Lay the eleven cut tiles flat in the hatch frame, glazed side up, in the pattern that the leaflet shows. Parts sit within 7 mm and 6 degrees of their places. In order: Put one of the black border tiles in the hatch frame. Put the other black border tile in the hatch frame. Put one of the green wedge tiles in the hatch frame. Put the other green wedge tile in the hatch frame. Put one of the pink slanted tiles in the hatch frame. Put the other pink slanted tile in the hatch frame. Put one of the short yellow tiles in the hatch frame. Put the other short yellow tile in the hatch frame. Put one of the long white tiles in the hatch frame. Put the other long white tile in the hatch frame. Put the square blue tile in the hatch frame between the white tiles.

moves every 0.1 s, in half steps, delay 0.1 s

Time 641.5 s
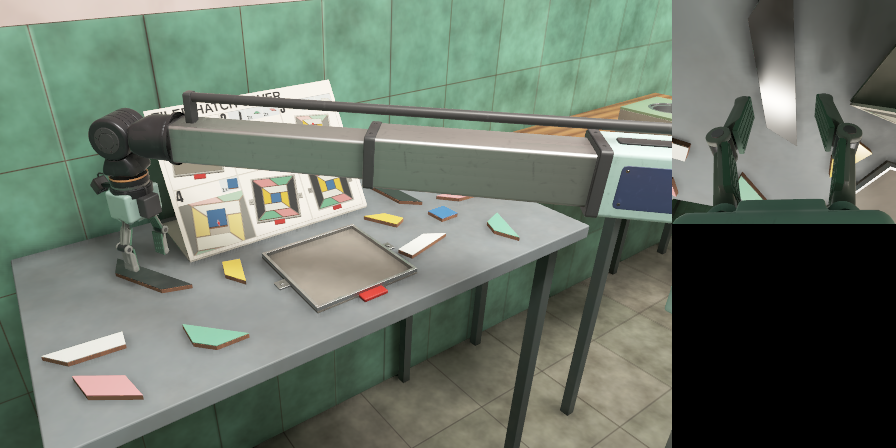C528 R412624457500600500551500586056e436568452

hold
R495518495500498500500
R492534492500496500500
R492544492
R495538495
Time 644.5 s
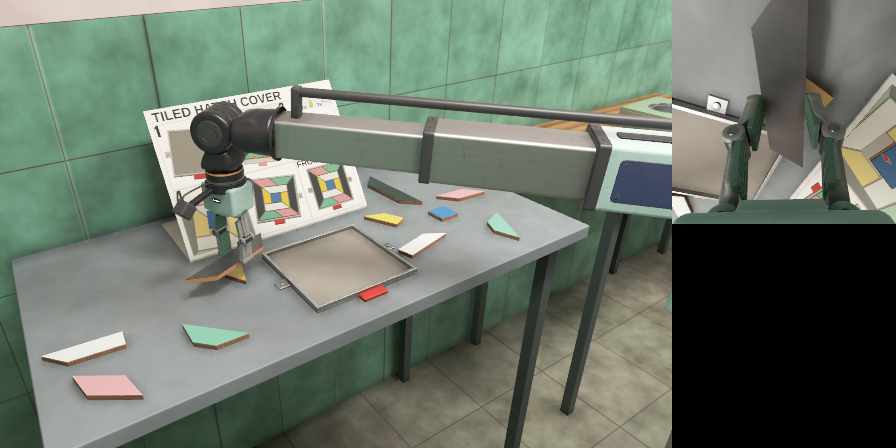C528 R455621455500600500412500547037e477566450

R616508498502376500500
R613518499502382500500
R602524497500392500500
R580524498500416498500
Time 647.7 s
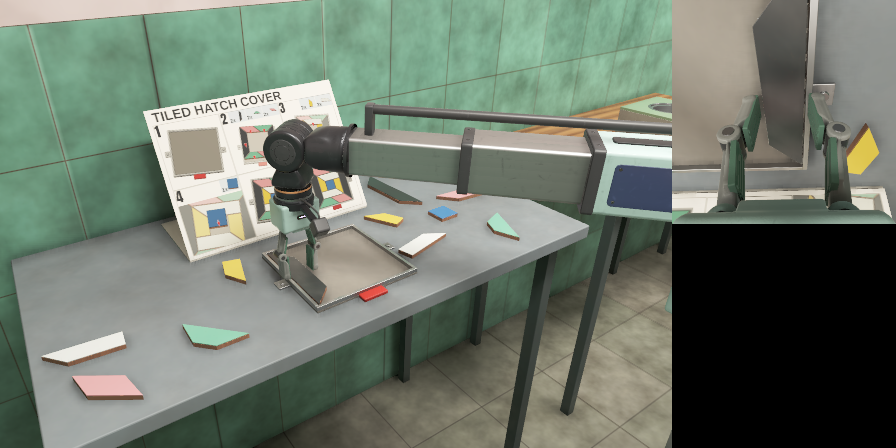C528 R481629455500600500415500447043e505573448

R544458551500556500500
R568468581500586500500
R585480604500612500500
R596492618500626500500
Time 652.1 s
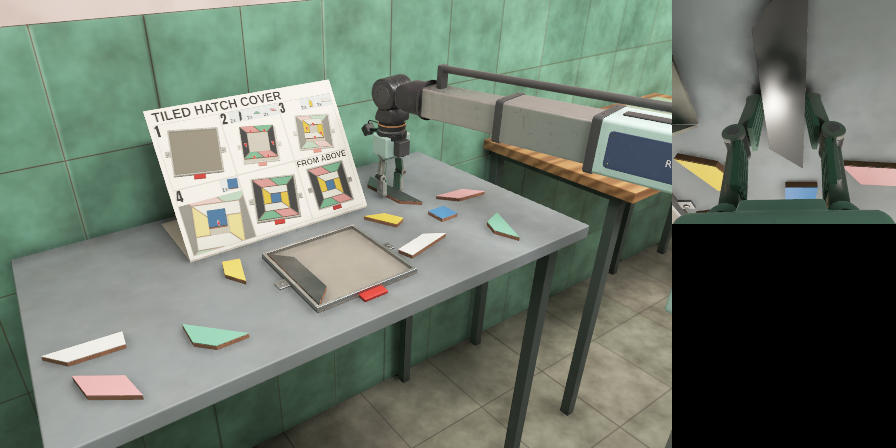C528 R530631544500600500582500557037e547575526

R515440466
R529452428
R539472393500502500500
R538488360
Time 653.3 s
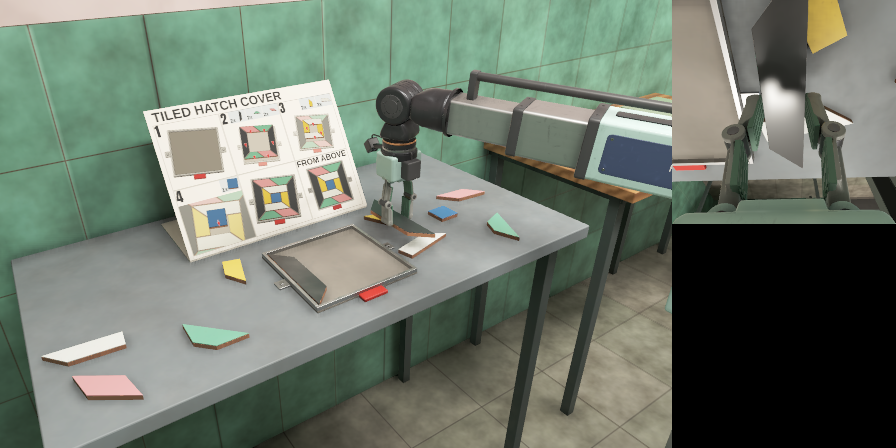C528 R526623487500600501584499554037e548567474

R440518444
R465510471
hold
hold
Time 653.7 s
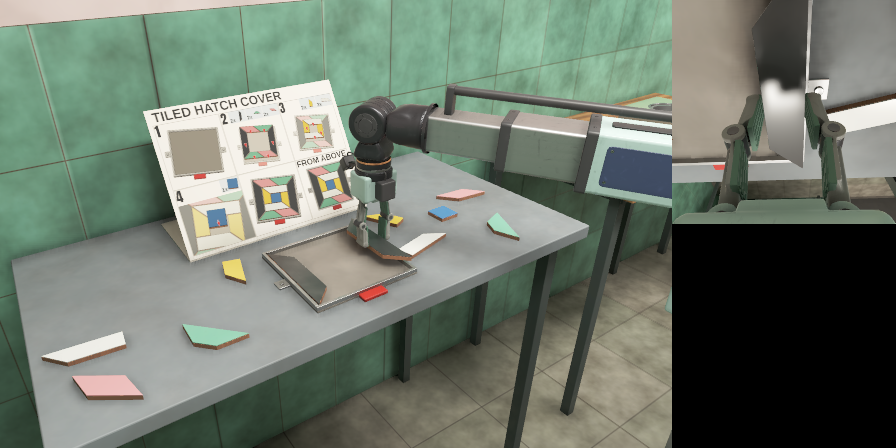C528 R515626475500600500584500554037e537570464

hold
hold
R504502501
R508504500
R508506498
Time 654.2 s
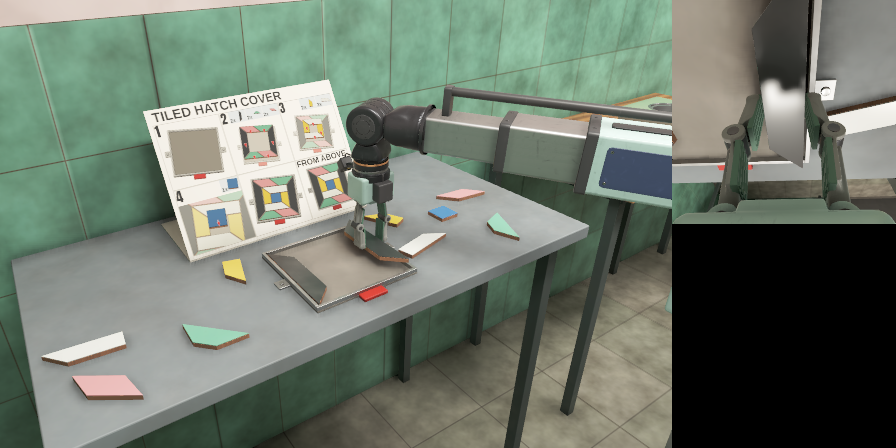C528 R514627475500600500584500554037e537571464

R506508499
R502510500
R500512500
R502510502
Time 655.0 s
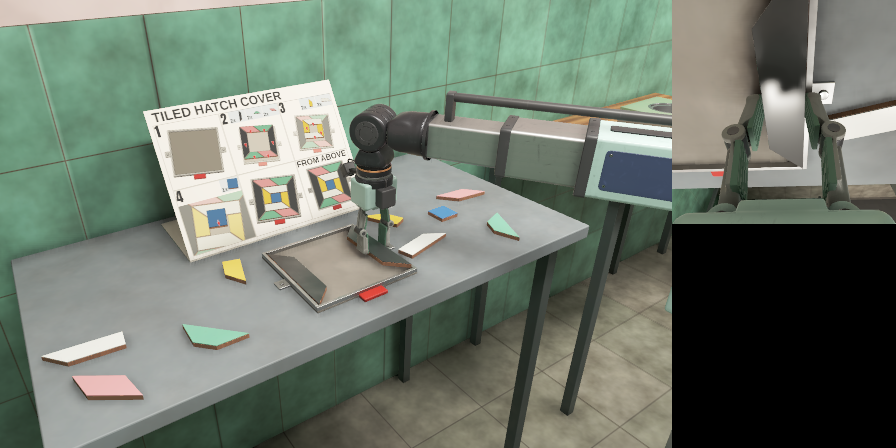C528 R516629475500600500585500553037e538573464

hold
R500500500
hold
hold
R504490501
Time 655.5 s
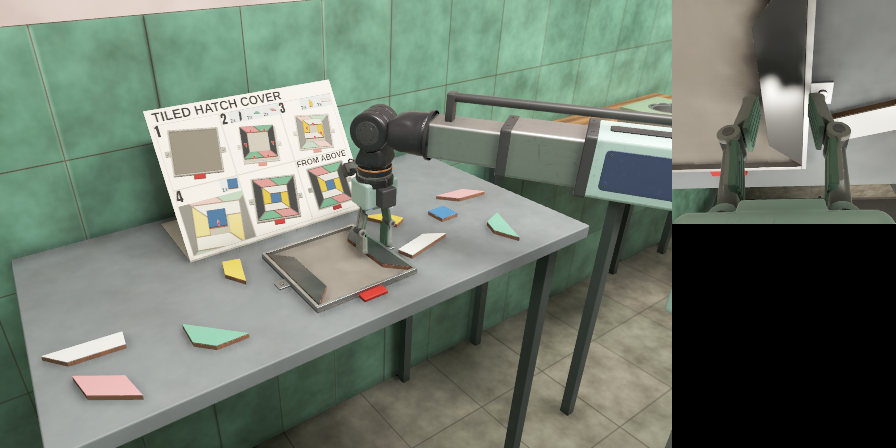C528 R516629475500600500585500553043e538573464

R511480504500502500512
R538466512500508500500
R569460523500514500500
R609468537500520500500
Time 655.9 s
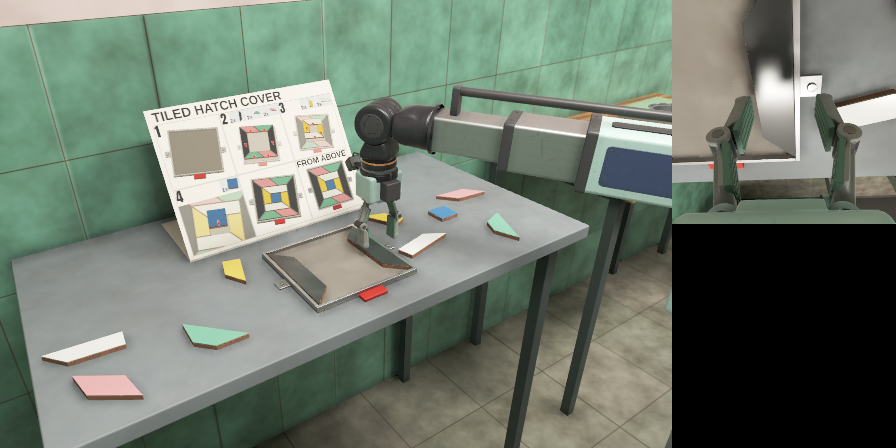C528 R519626476500600500586500551055e540571465

R640480546500524500500
R659494552500528500500
R666500553500530500500
R666504555500530500500
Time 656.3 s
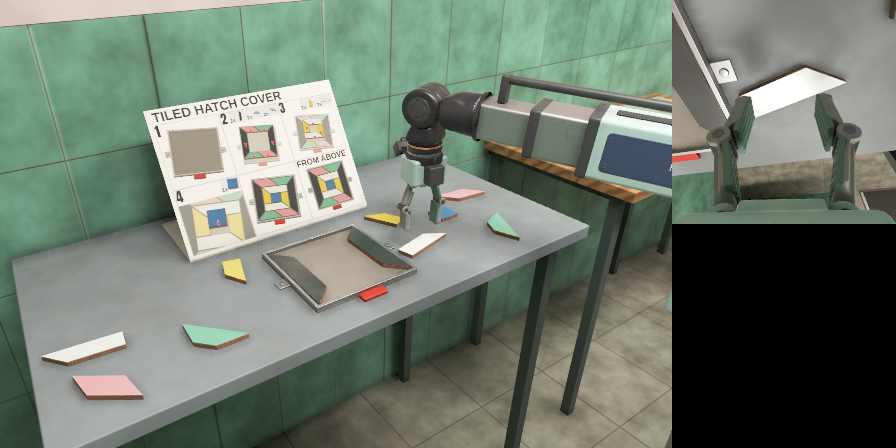C528 R543622484499600500592501539055e560567470

R664510555502530498500
R658518552502528498500
R644524547502526498500
R613524536502520498500
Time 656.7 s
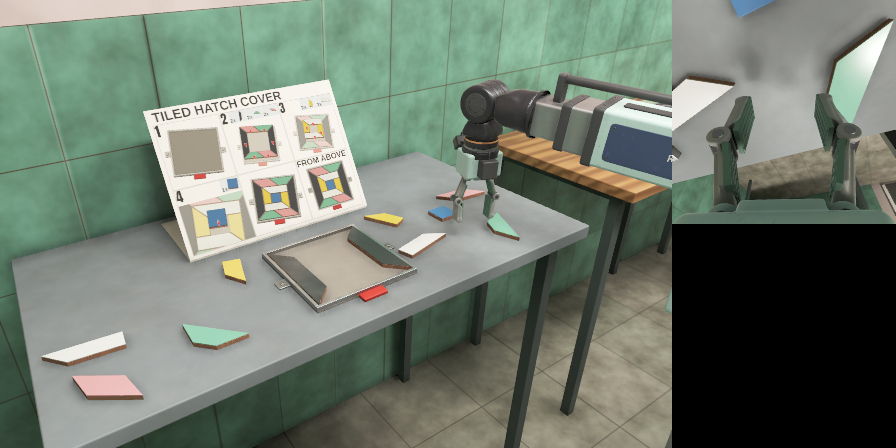C528 R567624492499600500597501524055e586568475

R578520525500514498500
R540512515
hold
R505502503502502500500
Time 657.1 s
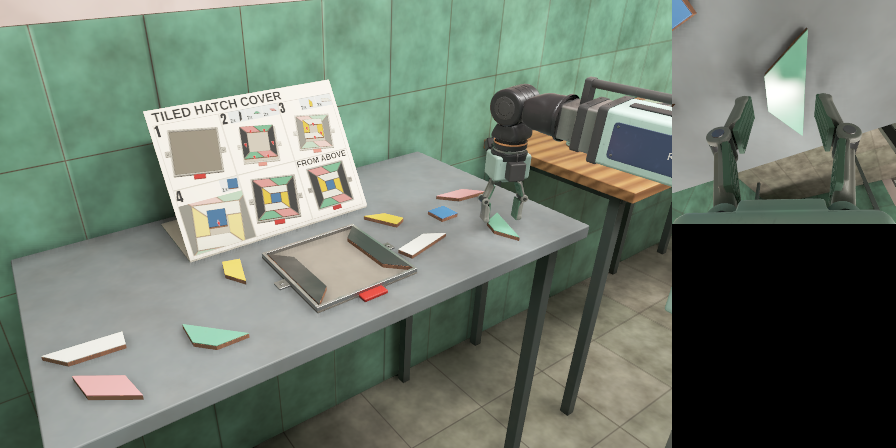C528 R583627497500600499599500514055e599571479

hold
hold
hold
R498510500
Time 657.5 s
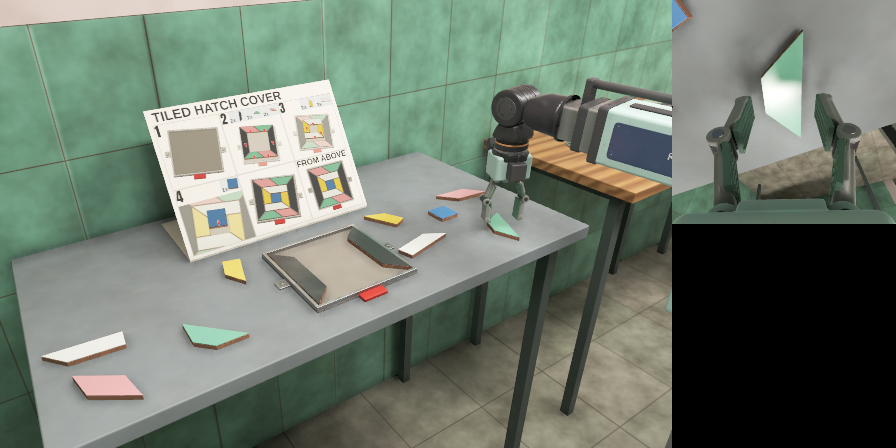C528 R583627497500600500599500513055e600572478

R498518500
R498522502
R498520500
R500514500
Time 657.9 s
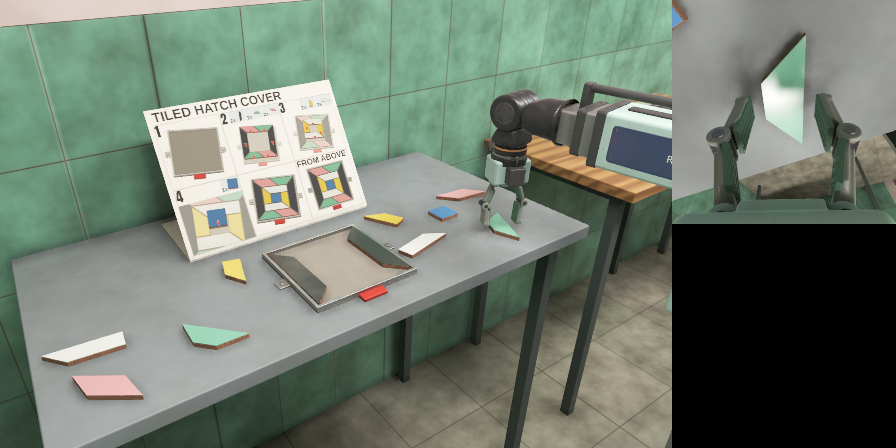C528 R583630498500600500599500513055e600573479

R500508500500502500500
hold
hold
hold
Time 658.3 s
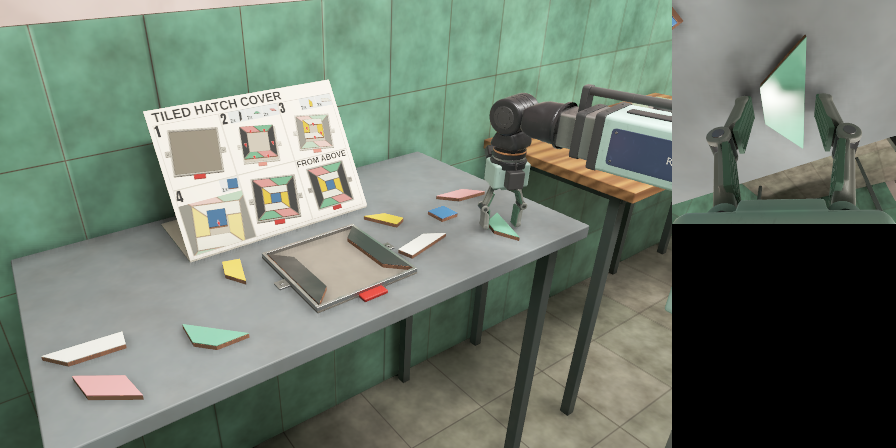C528 R583632498500600500599500513055e599575479

R500500500500500500478
hold
hold
hold
hold
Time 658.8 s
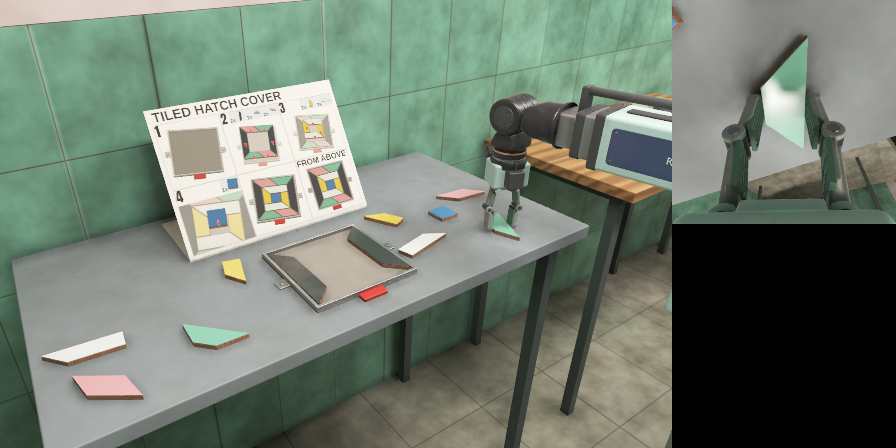C528 R583632498500600500599500513037e599575479

hold
R500500500500500500496
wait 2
R500486500
R496470499500498500500
R483452498500490500500
R464444496500476500500
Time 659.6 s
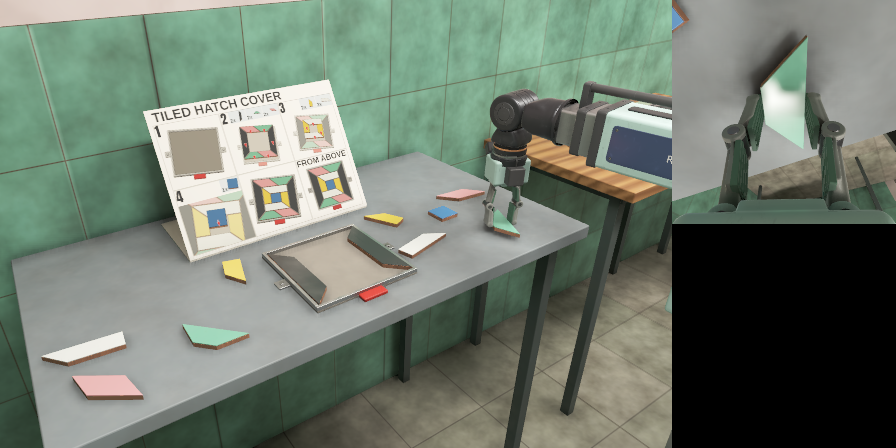C528 R583629498500600500599500513037e599573479

R428454492500452500500
R395472487500430500500
R365490484500410500500
R348498481500400500500
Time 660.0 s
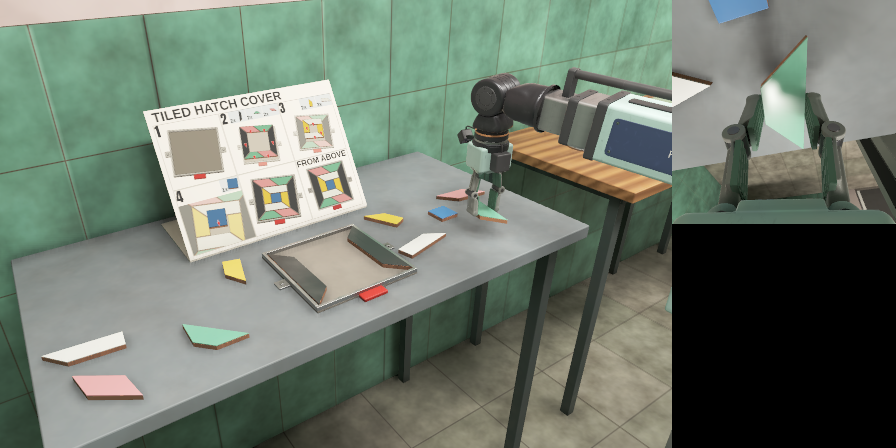C528 R570622496500600501591500542037e590567478

R341500479498394500500
R337500478498394500500
R337500478498392500500
R337500480500392502500
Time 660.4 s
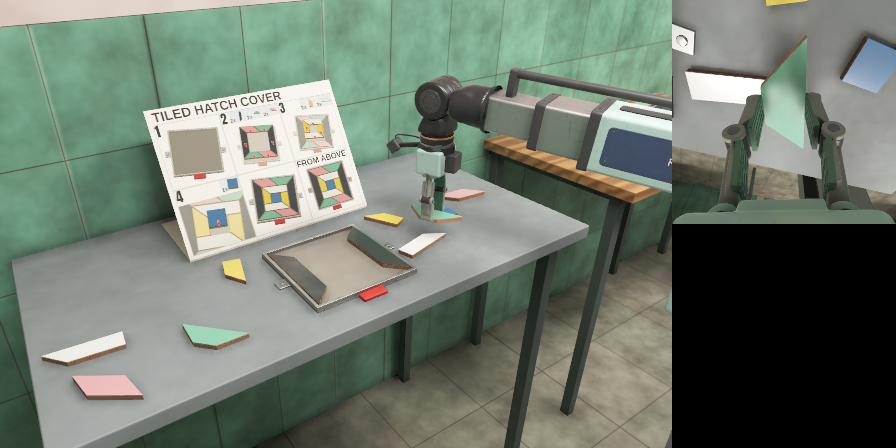C528 R547622493501600500557500582037e566567478

R337504480500392502500
R339508479500392502500
R346518480500398500500
R360524480500406500500
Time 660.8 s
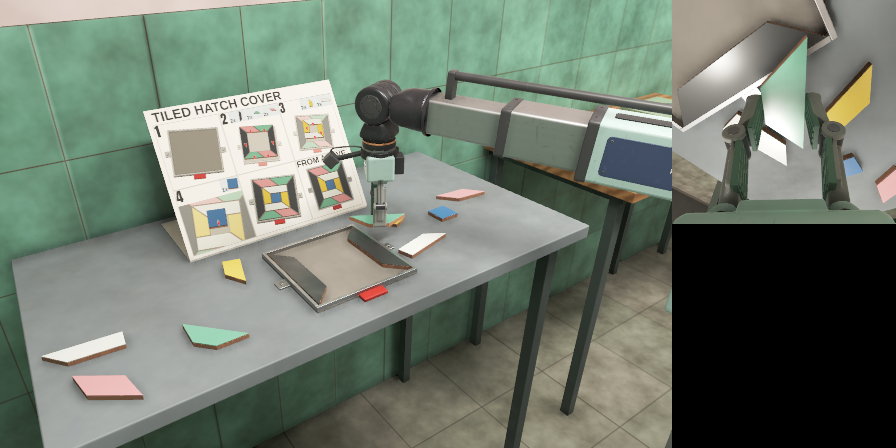C528 R519622489500600500496500600037e540567477

R390524486498426500500
R424518491498448502500
R460510495
R483504498500488502500
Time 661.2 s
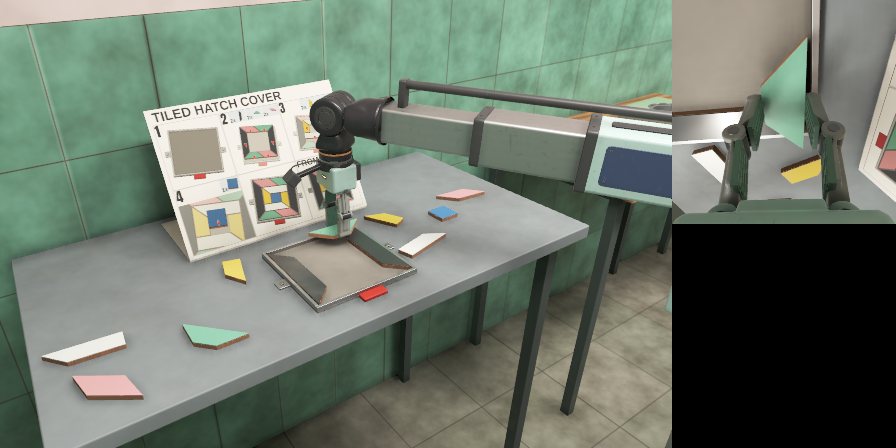C528 R498626487500600500449500586037e521570476

hold
R500500500
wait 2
R498506500
R497512503
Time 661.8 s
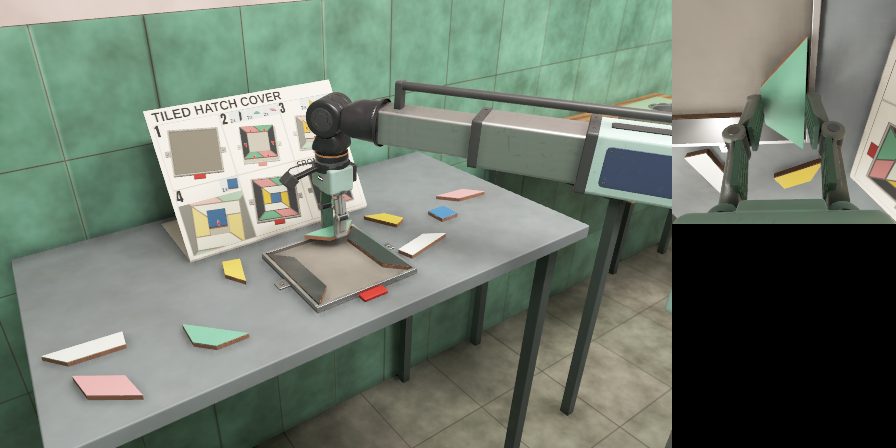C528 R496626486500600500447500585037e519570475

R497516503
R498516502
R500512502
R498506502
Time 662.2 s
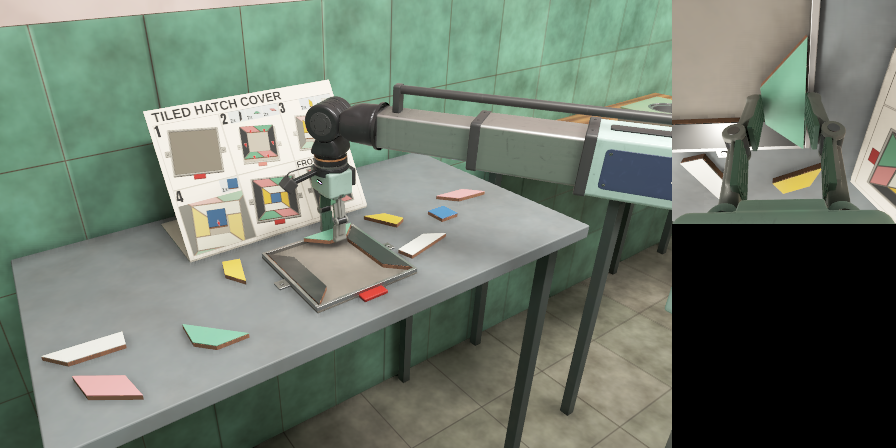C528 R496629487500600500447500585037e518572476

R498502502
R498500502500500500510
R500500502500500500507
hold
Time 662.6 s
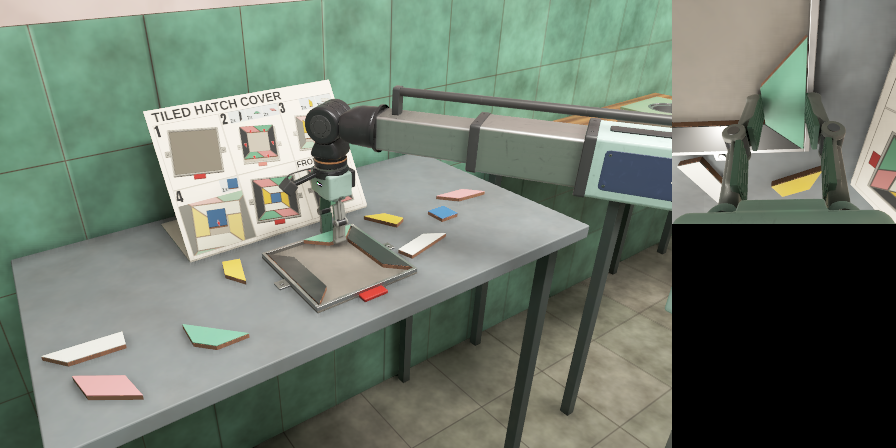C528 R496630487500600500447500585037e518573476

hold
hold
hold
R497490497500502500500
R493478487500504500512
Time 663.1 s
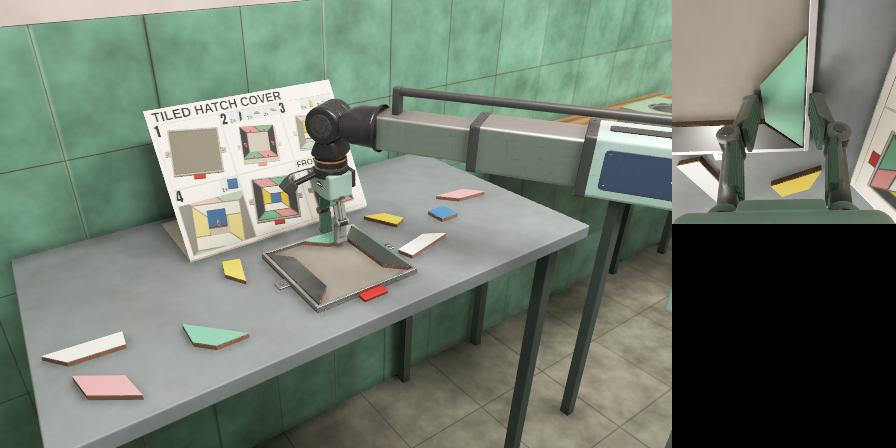C528 R496630487500600500447500585044e518573476

R477464464500510500500
R461458435500518500500
R438468399500530500500
R420482373500538500500
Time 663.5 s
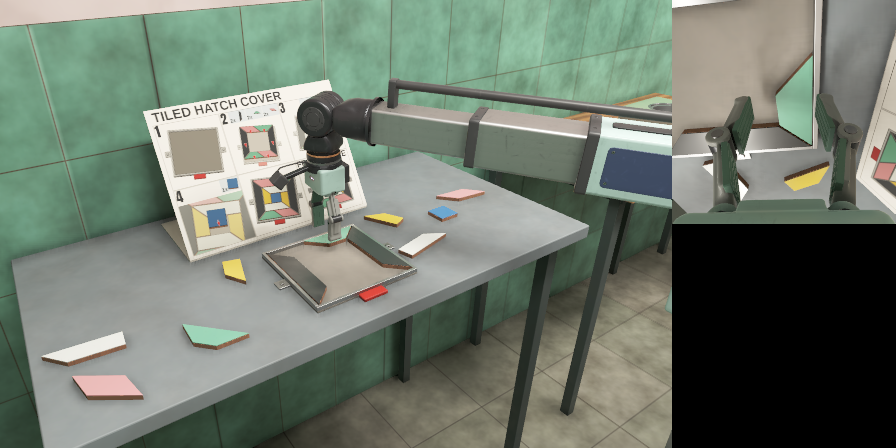C528 R492624480500600500453500588056e516569472

R410494356500544500500
R404498349500546500500
R404500348498546500500
R403500346498546500500
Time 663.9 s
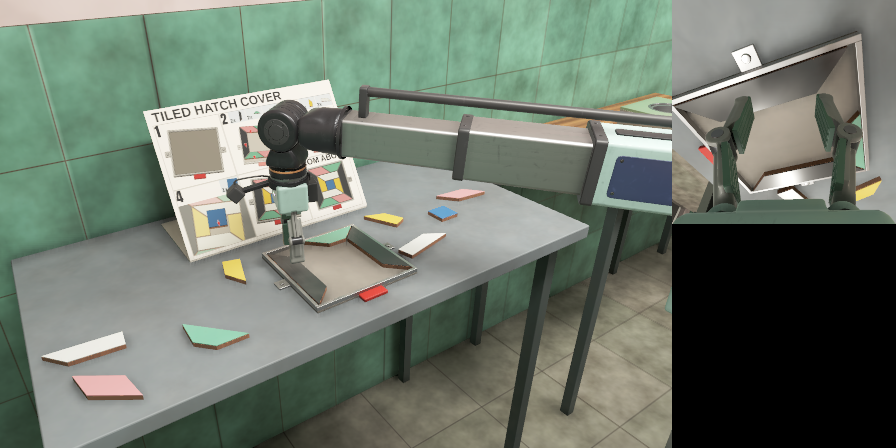C528 R478622459500600501473499596056e502567452

R403504346498546500500
R406510347500546500500
R409518354500544500500
R418526367498540500500
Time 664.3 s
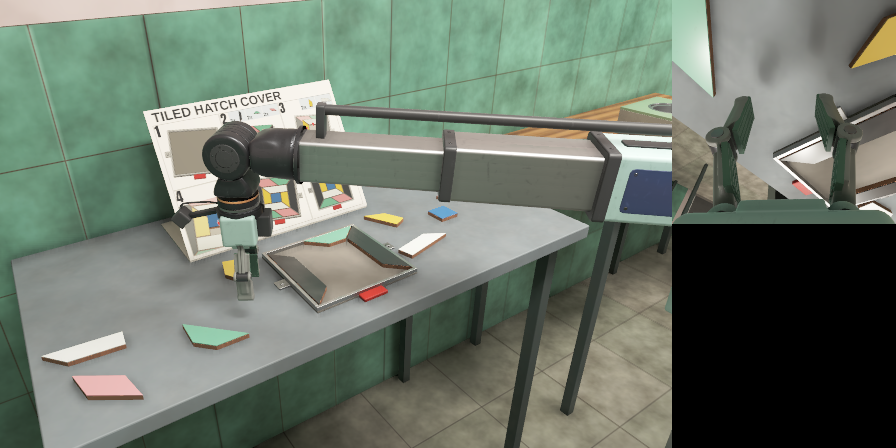C528 R462623433500600501500499600056e487567430

R436524398498532500500
R455520428498522500500
R477512462
hold
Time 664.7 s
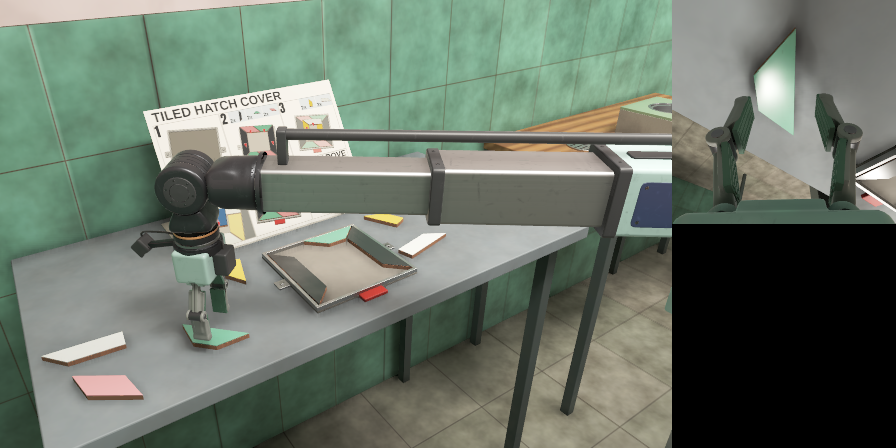C528 R449627413501600500521500598056e475571413

R497500497500502502500
hold
R500500500
hold
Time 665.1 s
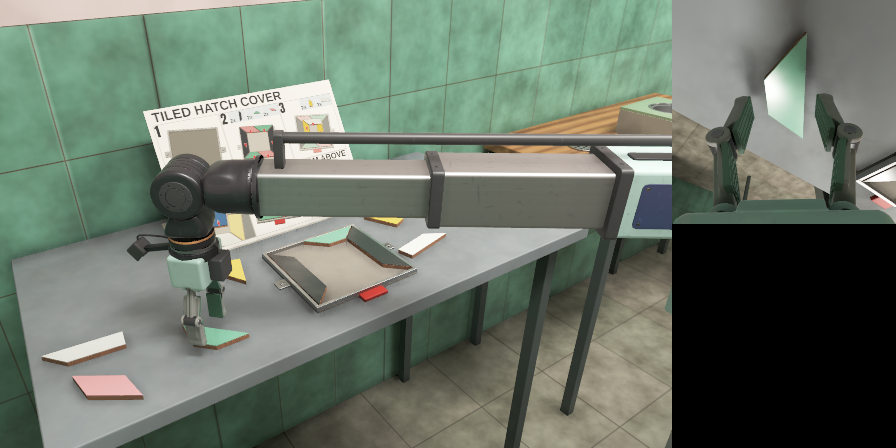C528 R449627412500600500523500597056e474571411

R500506502
R501514504
R501520504
R500520502
R500514500
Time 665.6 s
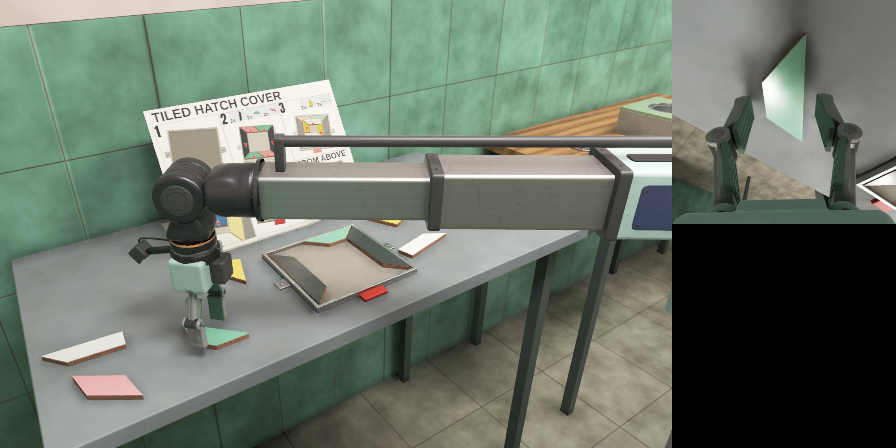C528 R449629412500600500523500597056e474573411

R500510500
hold
hold
R500500500500500500477
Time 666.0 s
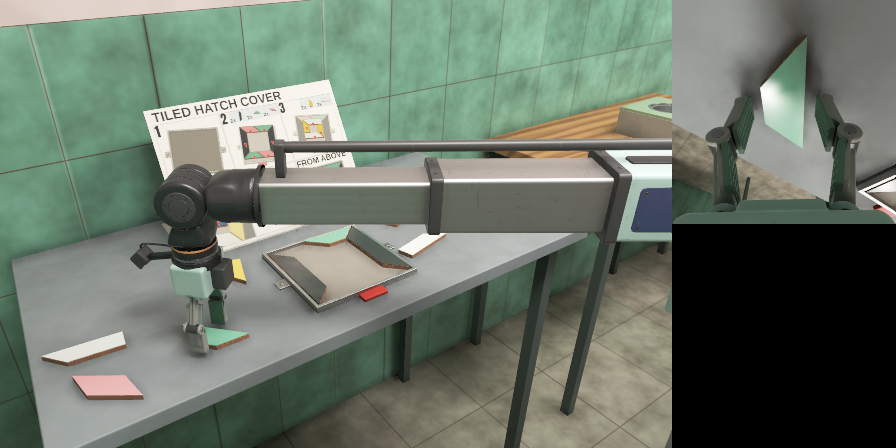C528 R449631412500600500523500597056e474575411

hold
hold
hold
hold
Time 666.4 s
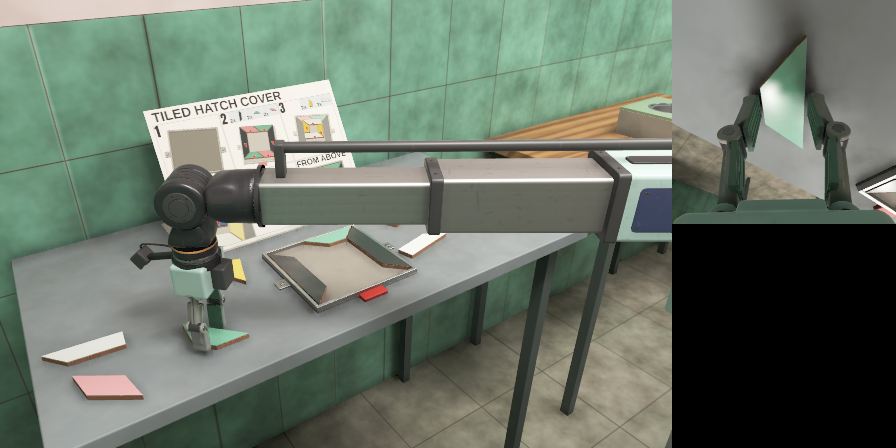C528 R449631412500600500523500597037e474575411

hold
hold
R500500500500500500495
hold
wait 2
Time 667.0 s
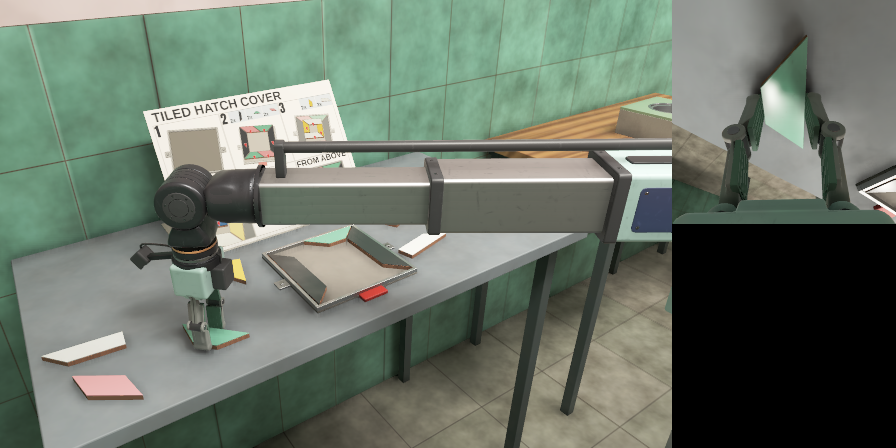C528 R449631412500600500523500597037e474575411

hold
R500486500
R500470502500502500500
R510452506500512500500
R522444514500528500500
R543454525500556500500
